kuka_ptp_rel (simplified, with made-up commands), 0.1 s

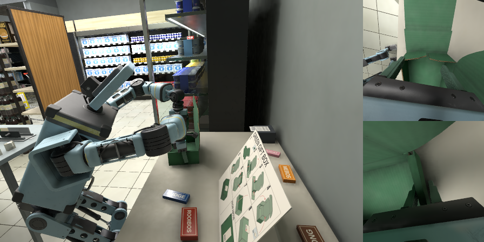R joints 134 17 -105 93 -90 77 -94, 550 -46 35, 17 -3 -99, -18 -98 0, 26. L joints 150 34 -117 89 -67 80 -64, 571 208 115, 0 0 -100, 93 -37 0, 93. Torso joints 311. Base. Camera 386 -962 604, 16 92 -35, 98 -20 -7

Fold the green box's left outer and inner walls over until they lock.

R: PTP_REL {A1 -0.57, A2 -0.04, A3 0.96, A4 -1.84, A5 2.89, A6 1.23, A7 -2.15}
L: PTP_REL {A1 0.08, A2 0.31, A3 0.16, A4 0.25, A5 0.06, A6 -0.11, A7 -7.22}
L: GRIP(110.0)
